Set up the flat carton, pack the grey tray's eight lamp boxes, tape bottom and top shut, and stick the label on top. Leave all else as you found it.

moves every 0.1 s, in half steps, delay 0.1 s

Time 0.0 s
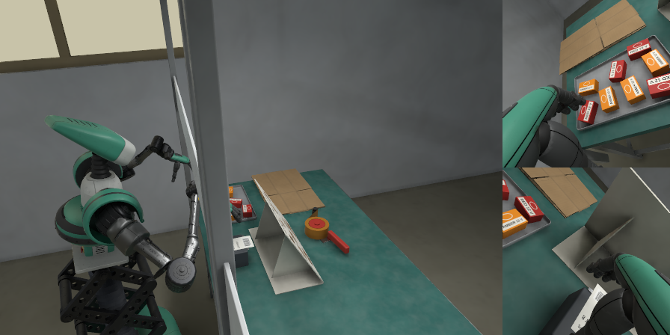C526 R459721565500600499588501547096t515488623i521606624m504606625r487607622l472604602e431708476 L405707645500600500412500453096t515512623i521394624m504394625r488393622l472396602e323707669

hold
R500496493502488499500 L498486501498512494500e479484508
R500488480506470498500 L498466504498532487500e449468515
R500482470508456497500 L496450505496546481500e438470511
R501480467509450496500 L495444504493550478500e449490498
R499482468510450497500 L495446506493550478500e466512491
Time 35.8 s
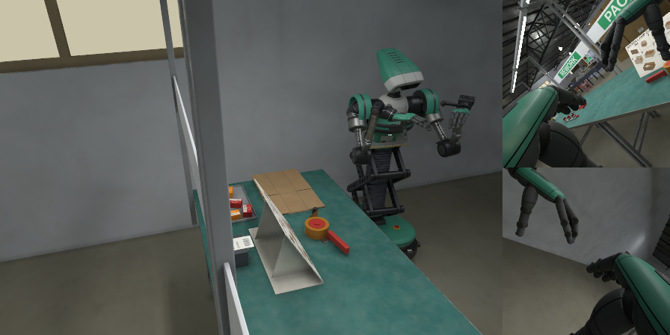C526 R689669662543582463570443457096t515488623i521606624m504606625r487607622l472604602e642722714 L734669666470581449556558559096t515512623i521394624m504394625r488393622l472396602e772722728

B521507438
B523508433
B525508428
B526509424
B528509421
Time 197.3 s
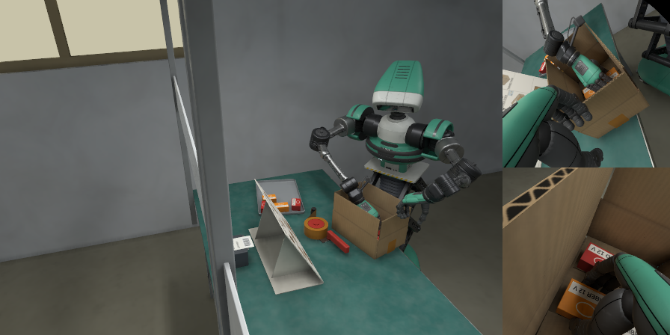C526 R623750591522595523550509414042t515517625i521573626m504574625r488573622l473571609e576678677 L641702536500600500550500413040t515481624i521426626m504426625r488425621l473423610e701677572

Rt500499500i500501500m500501500r500502500
Rt500499500i500502500m500502500r500503500l500503500
Rt500498500i500502500m500503500r500503500l500503500
Rt500495500i500506500m500506500r500506500l500508500
Rt500495500i500507500m500507500r500507500l501508500
Rl501507500
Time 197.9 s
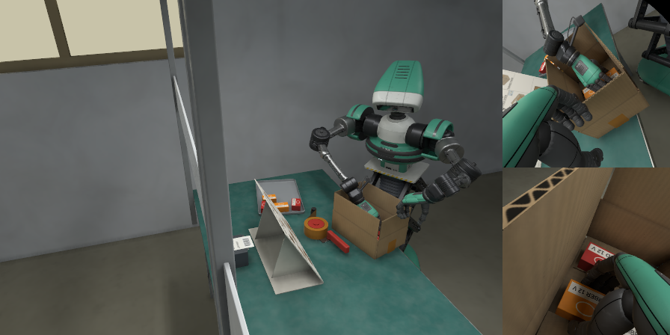C526 R623750591522595523550509414053t515512625i521580626m504580625r488580622l473579609e576678677 L641702536500600500550500413040t515481624i521426626m504426625r488425621l473423610e701677572

Rl500505500
Rt500500499
hold
R500498500l500501500
R500488500
R500470500
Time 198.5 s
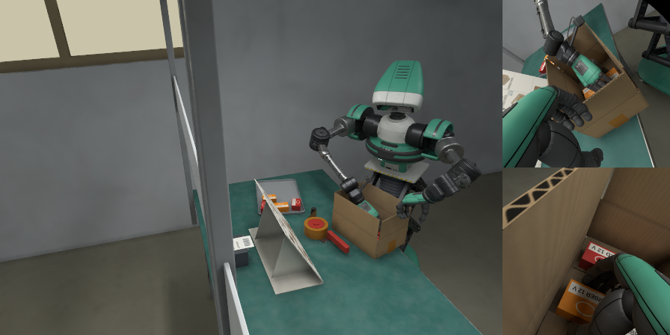C526 R623749591522595523550509414056t515511624i521582626m504582625r488583622l473585609e576678677 L641702536500600500550500413040t515481624i521426626m504426625r488425621l473423610e701677572

R501434502
R498402501e491450512
R498376501e494436509
R501364502e499432508
R501360502e501436512
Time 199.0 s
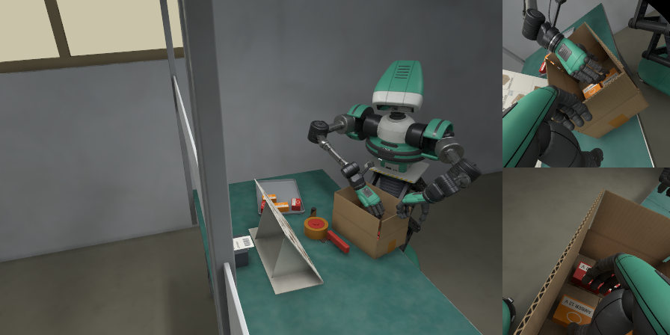C526 R623724591522595522550508414056t515511624i521582626m504583625r488583622l473585609e574665679 L641702536500600500550500413040t515481624i521426626m504426625r488425621l473423610e701677572

R494362505e502442513
R469376515500504503500e494446529
R441394531498510504500e482450553
R408434548495516506500e467468577
R387468559493518508500e461486591
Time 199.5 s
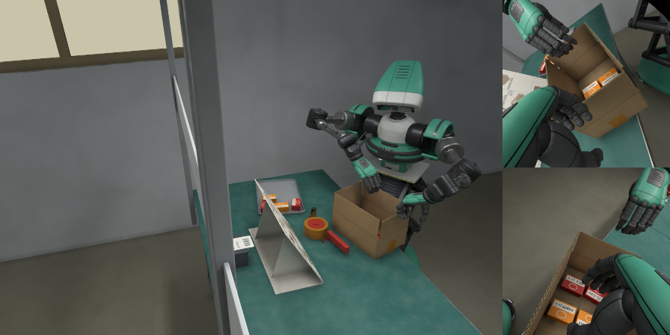C526 R615696595522596519545508411056t515511624i521582626m504583625r488583622l473585609e573654686 L641702536500600500550500413040t515481624i521426626m504426625r488425621l473423610e701677572

R376498564494518509500e463502595
R375506563493518510500e469508595
R378518563493518510500e474518589
R379524562494518509500e481520586
R382538562496516508500e487524577
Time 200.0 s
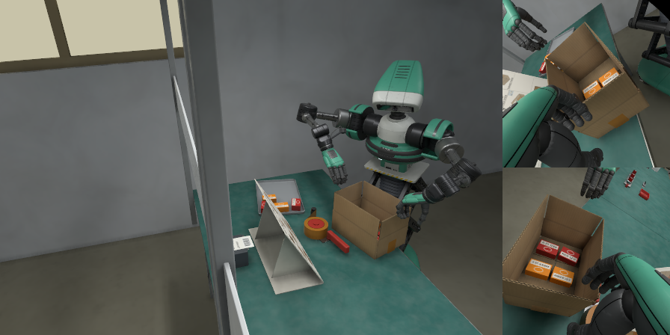C526 R580698612515598509528504404056t515511624i521582626m504583625r488583622l473585609e563655714 L641702536500600500550500413040t515481624i521426626m504426625r488425621l473423610e701677572

R384546558496514508500e491530569
R387554556494514509500e494534562
R389558555496514508500e498528554
R388562558497514510500
R392564555497514510500
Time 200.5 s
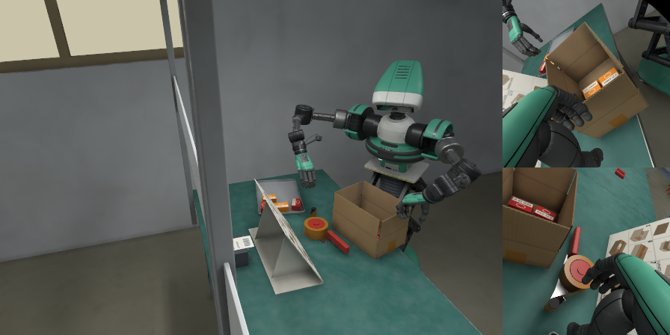C526 R553710625510599503516502401056t515511624i521582626m504583625r488583622l473585609e561661727 L641702536500600500550500413040t515481624i521426626m504426625r488425621l473423610e701677572

R399578552498512507500
R410590544496508505500
R427608536498504504500e497536500
R443612527e498534491
R467574517
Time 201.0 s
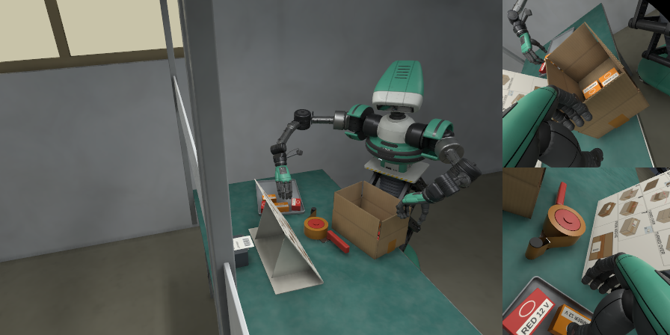C526 R529736638506600501509500400056t515511624i521582626m504583625r488583622l473585609e561672732 L641702536500600500550500413040t515481624i521426626m504426625r488425621l473423610e702677572

R489528506
hold
R503498500
hold
hold
